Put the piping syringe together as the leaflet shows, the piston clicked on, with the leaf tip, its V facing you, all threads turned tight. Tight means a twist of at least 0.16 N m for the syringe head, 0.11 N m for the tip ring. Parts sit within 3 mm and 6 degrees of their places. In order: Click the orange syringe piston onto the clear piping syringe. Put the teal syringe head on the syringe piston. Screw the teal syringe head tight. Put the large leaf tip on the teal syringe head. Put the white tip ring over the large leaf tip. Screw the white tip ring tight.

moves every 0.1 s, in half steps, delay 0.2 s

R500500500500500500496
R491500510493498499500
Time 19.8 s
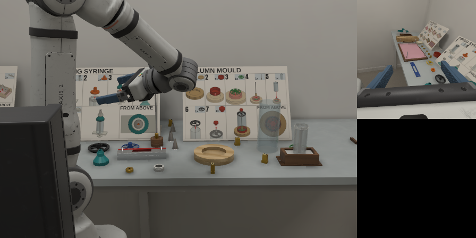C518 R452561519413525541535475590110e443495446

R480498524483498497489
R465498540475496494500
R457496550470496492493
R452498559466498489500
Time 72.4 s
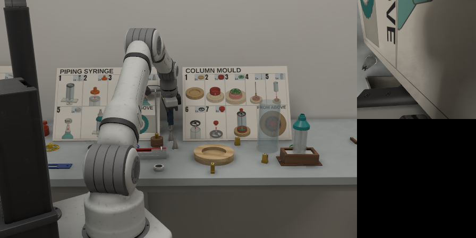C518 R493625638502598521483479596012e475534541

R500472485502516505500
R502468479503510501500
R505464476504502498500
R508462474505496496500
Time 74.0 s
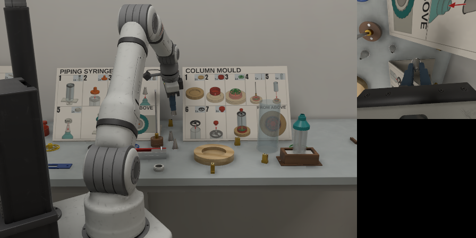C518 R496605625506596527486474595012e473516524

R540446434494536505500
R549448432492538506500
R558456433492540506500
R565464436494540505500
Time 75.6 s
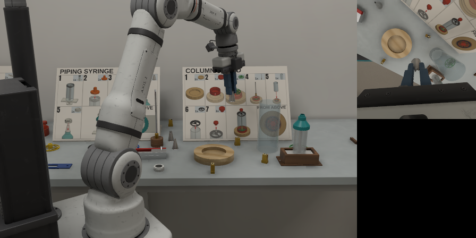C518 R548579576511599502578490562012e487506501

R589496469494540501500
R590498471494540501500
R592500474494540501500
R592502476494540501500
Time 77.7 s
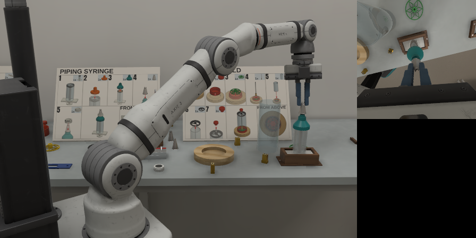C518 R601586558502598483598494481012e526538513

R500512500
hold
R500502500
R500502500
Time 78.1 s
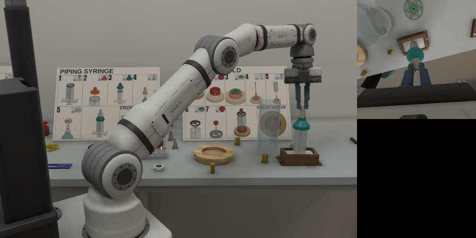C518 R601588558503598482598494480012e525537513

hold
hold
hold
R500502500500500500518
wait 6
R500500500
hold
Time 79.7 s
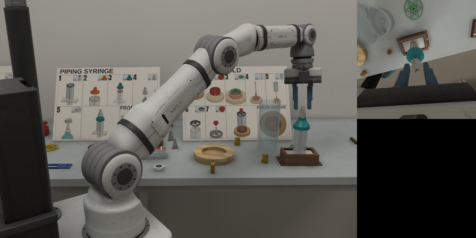C518 R601589558503598482598494480030e525537513

R500494485529490500503
R500494485533490501500
R500494485535490500500
R499492483535490500503
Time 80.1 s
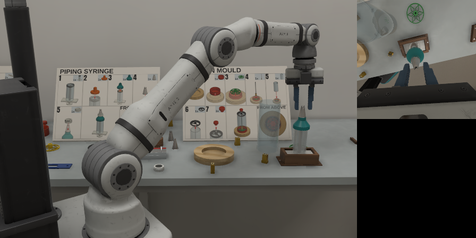C518 R601588556503600495599496484030e523530507

R500492485533488501500
R499494487533488501500
R501494487529490502500
R499492487524492500500
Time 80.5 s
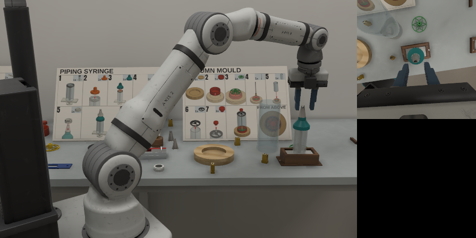C518 R601587553503598520600499491034e519521497

R499496494515496500500
hold
hold
hold
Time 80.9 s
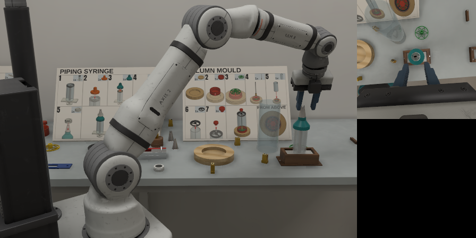C518 R601586551501593537600500497034e517517491

R499510507
R500518515
R501524522
R501524522
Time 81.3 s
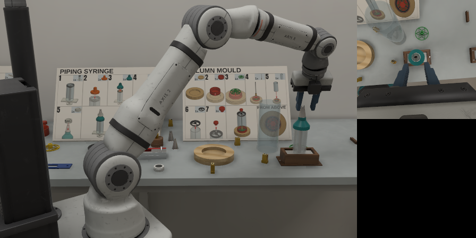C518 R601587552501593538600500497034e517517491

R497522519
R498518516
R500510509
hold
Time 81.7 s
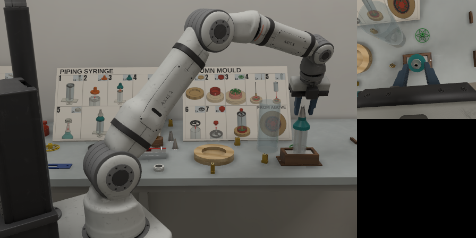C518 R601592556501593537600500497034e519520493

R500500500
R500500500500500500481
hold
hold
hold
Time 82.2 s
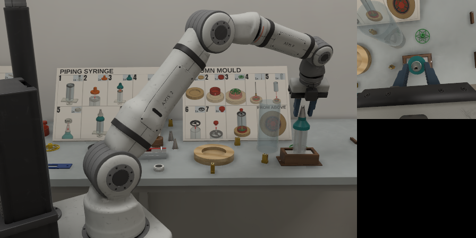C518 R601593557501593537600500497034e519520494

hold
hold
R498498501500504500500
R498498501500514500500
R500498500500516500500
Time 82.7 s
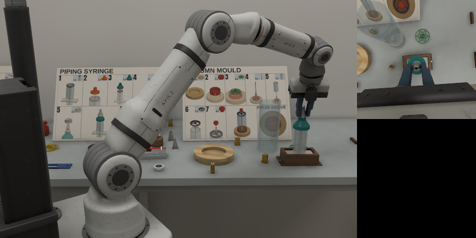C518 R601593557501593537600500497020e519520494

hold
R500500500500502500513
hold
hold
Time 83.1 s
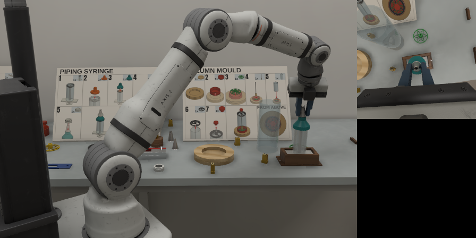C518 R601593557504593537599500489020e518519494

R500500500
hold
hold
R499494492
R497482479
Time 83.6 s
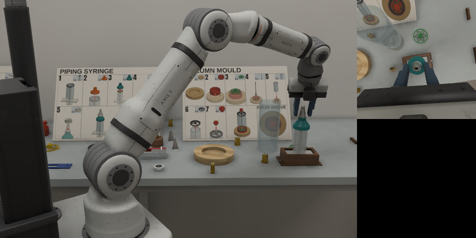C518 R601593557504593537599500489033e518519494

R498474470500500500503
R498472470
R497480479
hold
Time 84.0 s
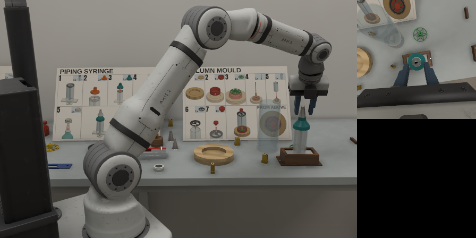C518 R601590554504593537599500489033e517517492

hold
hold
hold
hold
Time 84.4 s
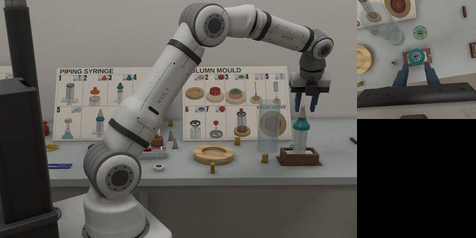C518 R601588551504593537599500489036e516516490

R497476499500496500500
R488456499499492498503
R455454496499484494500
R417470496499476494500
R393486495499470494500
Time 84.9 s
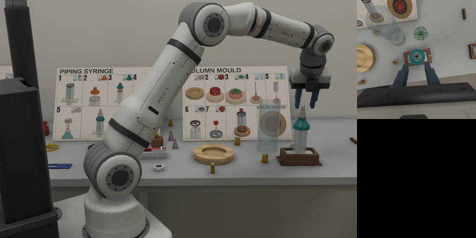C518 R600583551504593537600499492036e515515490

R387498493499470492500
R386508494500468491500
R384510495501468493503
R386514494500468496500
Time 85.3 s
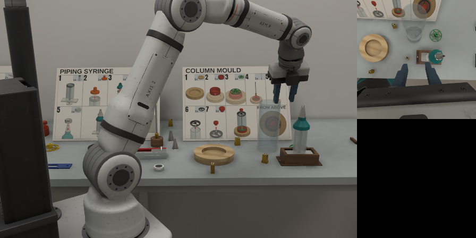C518 R580580551502593537599494511039e499506485

R387516493498470496500
R387518493500470496500
R388522495500468496503
R390528494500468496500
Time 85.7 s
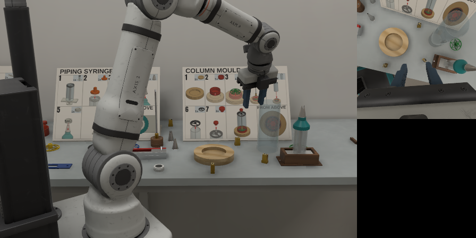C518 R556583550498593537594489533042e484499479

R392532494500468496500
R394538493498468496500
R396542492494468496503
R402548491486468493500
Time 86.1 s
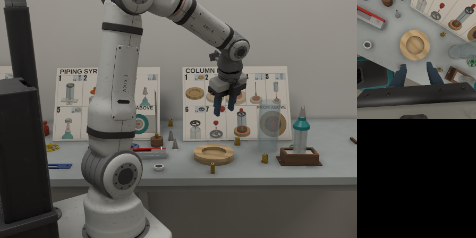C518 R533588549493593537583485553045e472496473

R406550490481470491500
R414550490478472490500
R421552489475472489500
R425554490475472487500
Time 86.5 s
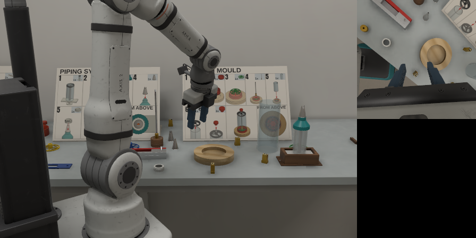C518 R512598548491596527568487572048e466496471

R425558490477472488500
R426560491480472489500
R429558492485474491500
R441546496491480495500
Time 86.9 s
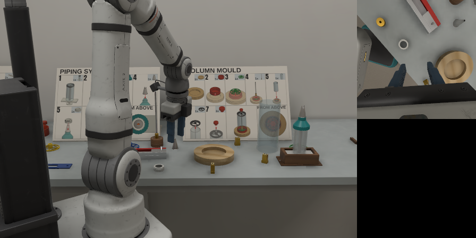C518 R496610546496600508552495586048e466496475

R459530496497486499500
R479516498500492500500
hold
hold
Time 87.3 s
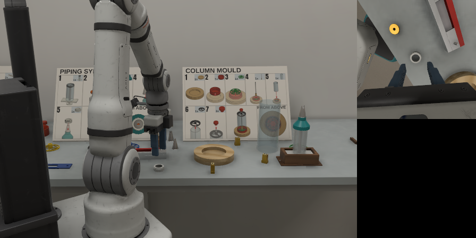C518 R484620545500600500538500593048e465497481

hold
R504520498
R505542498
R505552498
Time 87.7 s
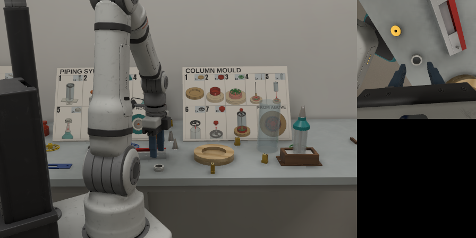C518 R483621545501600500537500593048e465497481

R503550501
R502542499
R500532500
R500516500
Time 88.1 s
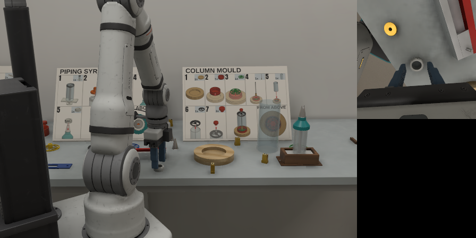C518 R484631545500600500537500593048e468499489

hold
hold
R500500500500500500480
hold
hold
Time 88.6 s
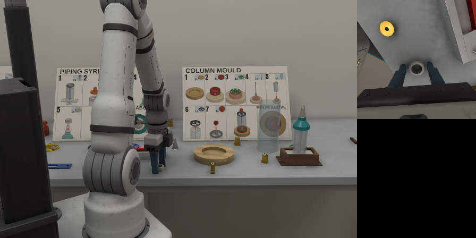C518 R484634545500600500537500593048e469500493

hold
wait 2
R500498500500500500494
hold
hold
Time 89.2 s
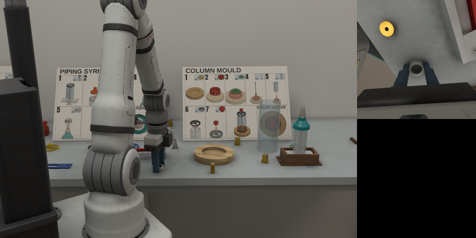C518 R484634545500600500537500593033e469500493

hold
R500480500
R500458500
R500450500
R500458500
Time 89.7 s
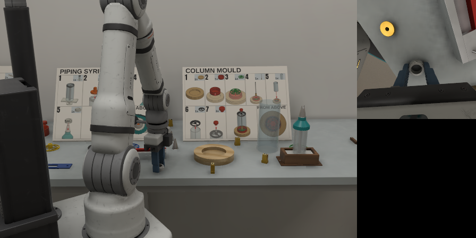C518 R484633545500600500537500593033e468500492

R500474500
hold
hold
hold
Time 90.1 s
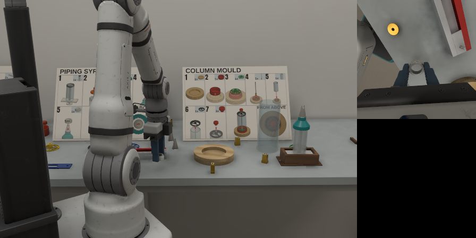C518 R484624545500600500537500593033e466498485

R516484502500492500500
R535466504500484500500
R558446507500476500500
R572434509500470500500
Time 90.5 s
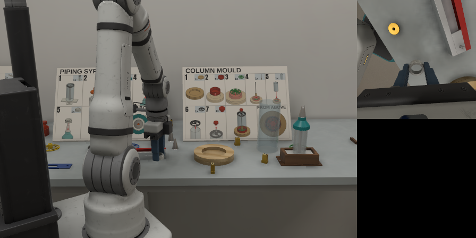C518 R485623545500600500535500594033e466497484

R581424510500464500500
R584422511499462498500
R588426511497464499500
R591430512497464499500
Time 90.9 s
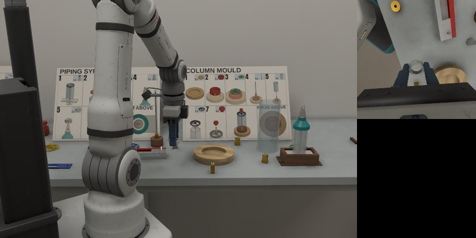C518 R499610546499600501514499599033e467496478

R595436512499464498500
R597442511499462498500
R602448512499462498500
R605454514499462498500
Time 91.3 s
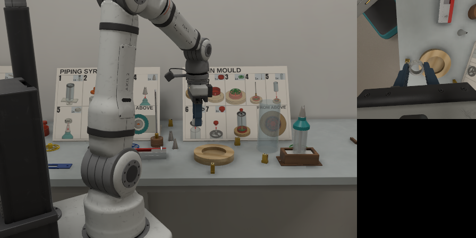C518 R518595548500600500488500599033e471497479

R607460514500464500500
R609466515500464500500
R611474514499464498500
R613480513499462498500
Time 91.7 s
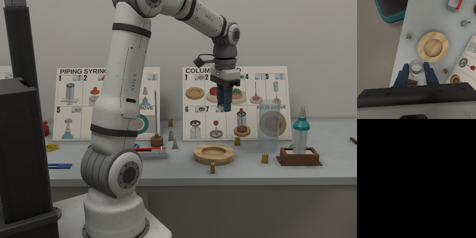C518 R539585551499600500461500592033e480499485

R613484513501462497500
R614486515501464497500
R614488515499464498500
R614490515500464500500
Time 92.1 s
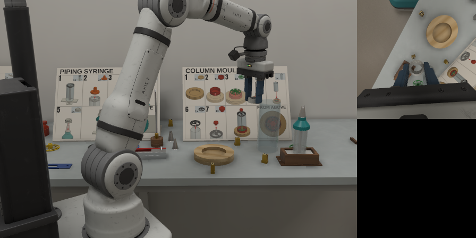C518 R563580553500600500438500579033e494506493

R616492514500462500500
R611494514499464498500
R591512512501466497500
R563530509502470499500
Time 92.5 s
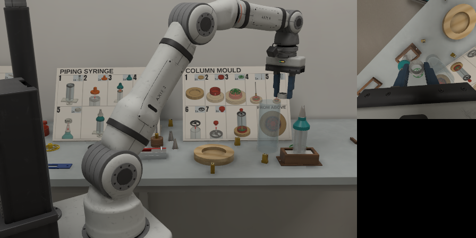C518 R587577555499600500420500559033e512518501

R532542503500480500500
R510542502499490498500
R498528501
hold
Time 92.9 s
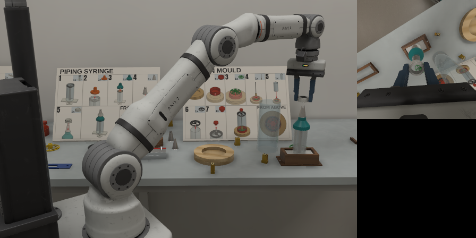C518 R601582557499600500409499541033e524531506

hold
hold
R500516500
R500532500
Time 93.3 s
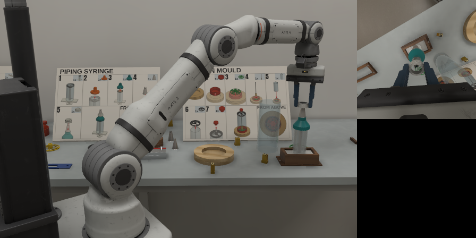C518 R601586557500600500408500540033e523530506

R500540500
R500534500
R499524498
R499518498
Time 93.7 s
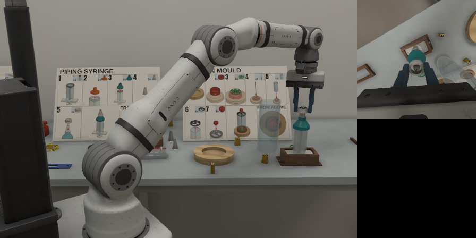C518 R601591557500600500408500540033e524530506

hold
R500504500
hold
hold
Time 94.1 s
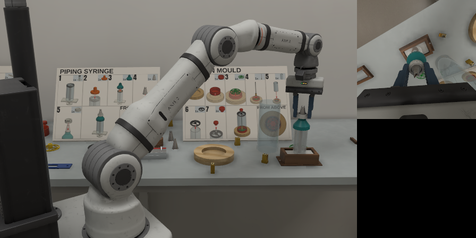C518 R601595557500600500408500540033e524530506

R500504500500544500500
R500504500500588500500
R498504501500608500500
R498504501500610500500
R498504501500610500500
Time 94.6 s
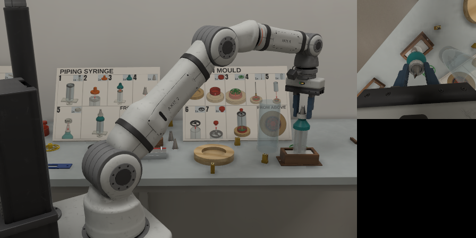C518 R601595557500600500431500572033e524531506

R498504501500610500500
R498504501502610499500
R498504501502610499500
R499504503501610502500
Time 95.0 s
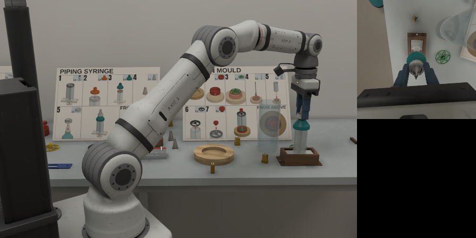C518 R601595557500600500502500600033e524531506

R501504502501612502500
R501504502502612499500
R498502501502610499500
R501502502502610499500
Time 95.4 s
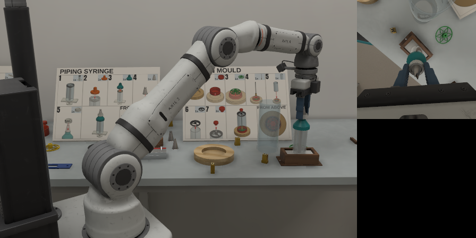C518 R601595557500600499573500569033e524531507

R501504502500610500500
R501502502502610499500
R501502502502610499500
R501502502502612499500
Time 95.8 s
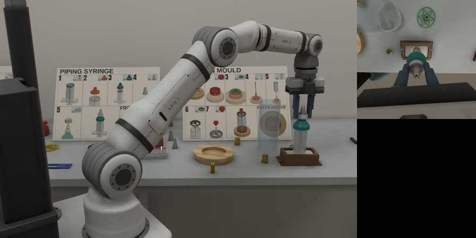C518 R601595557500600499600500497033e524531507

R501502502500604500500
R500502500500566500500
R500502500500526500500
hold
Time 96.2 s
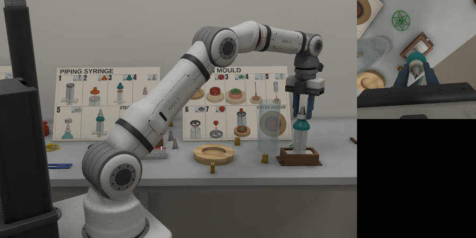C518 R601596557500600500572500430033e524531507

hold
R501502502500500500510
R501502502500500500509
hold
R500500500
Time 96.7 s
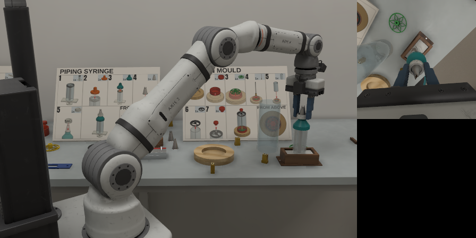C518 R601596557500600500568500427033e524531507

R499498498502492499500
R499498498500454500500
R500498500500410500500
R500500500500388500500
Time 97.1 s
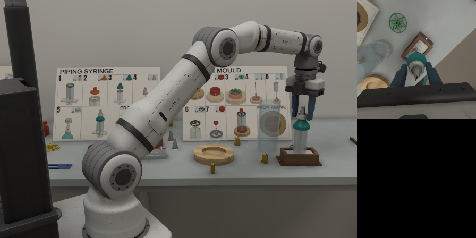C518 R601596557500600500569500428042e524531507

R500500500500384500500
R499498498500384500500
R500500500500384500500
R500498500500386500500
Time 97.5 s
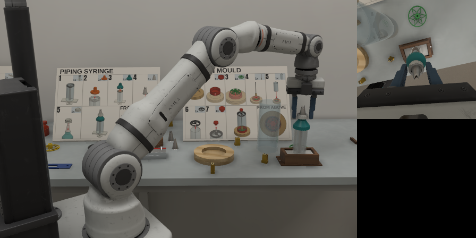C518 R602596557500600500600500492042e524531506

R500500500499386498500
R500500500499384498500
R497498499498384501500
R499498498498384501500
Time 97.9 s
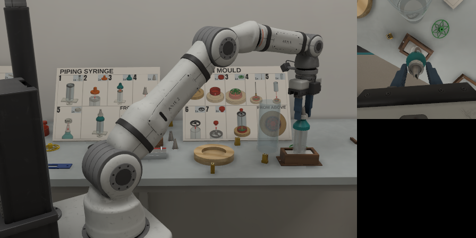C518 R602596557500600500573500568042e524531506

R500500500500384500500
R500500500500384500500
R500500500500384500500
R500500500498384501500
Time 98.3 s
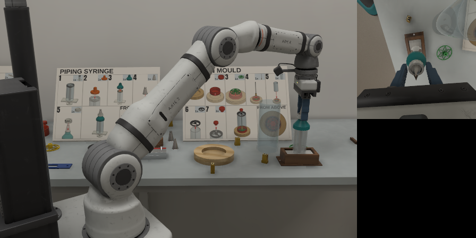C518 R602596557500600500499500600042e524531506

R499500498499384498500
R498498501499384498500
R498498501500384500500
R500500500498384501500
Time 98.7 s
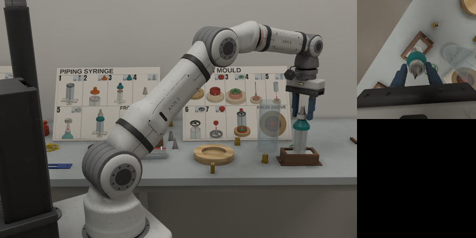C518 R602596557500600500425500566042e524531506

R501500497498386501500
R499498498500386500500
R500498500500384500500
R500500500500384500500
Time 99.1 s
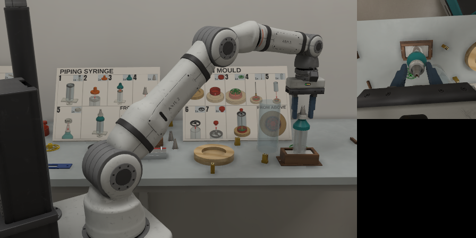C518 R601596557500600500401500489042e524531506

R500500500499384498500
R498500501500384500500
R498498501500384500500
R500500500500384500500
